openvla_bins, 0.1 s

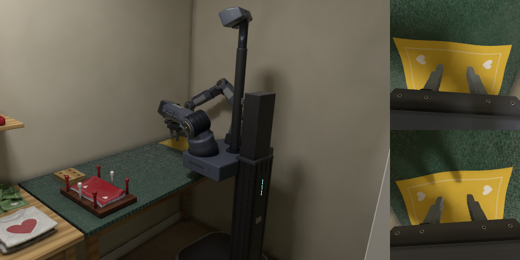R -43 35 2214, -3 96 26, 74 20 -64, 45. L -148 63 2099, -4 96 27, -74 -21 63, 45. Base. Camera 680, 4 -96 -27

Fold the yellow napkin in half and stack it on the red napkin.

127 134 130 128 127 128 104 128 134 129 128 128 128 104 128 128 128
